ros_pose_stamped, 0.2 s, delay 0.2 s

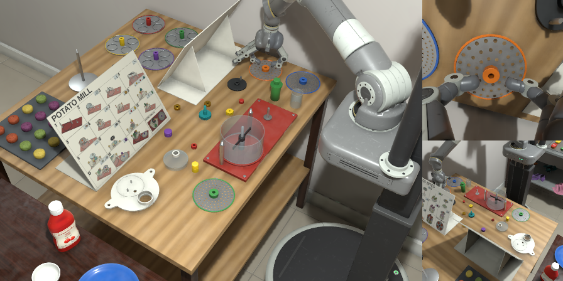R 612 -387 31, 4 2 -100, 94 35 4, 40, tips 0 -33 158, 30 125 157, 0 31 160, -30 123 159. Camera -149 1188 1373, 38 -58 -72, -84 -55 0
pose: {position: {x: 0.6123, y: -0.3867, z: 0.0313}, orientation: {x: 0.572, y: 0.820, z: 0.019, w: 0.011}}
gripper: {position: 0.0402}
thumb: {thumb_x: 0.0000, thumb_y: -0.0328, thumb_z: 0.1578}
index: {index_x: 0.0303, index_y: 0.1248, index_z: 0.1568}
middle: {middle_x: 0.0000, middle_y: 0.0307, middle_z: 0.1599}
ring: {ring_x: -0.0303, ring_y: 0.1227, ring_z: 0.1588}

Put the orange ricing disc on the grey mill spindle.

pose: {position: {x: 0.6121, y: -0.3863, z: 0.0247}, orientation: {x: 0.571, y: 0.821, z: 0.019, w: 0.013}}
gripper: {position: 0.0404}
thumb: {thumb_x: 0.0000, thumb_y: -0.0325, thumb_z: 0.1577}
index: {index_x: 0.0303, index_y: 0.1251, index_z: 0.1564}
middle: {middle_x: 0.0000, middle_y: 0.0312, middle_z: 0.1601}
ring: {ring_x: -0.0303, ring_y: 0.1256, ring_z: 0.1560}
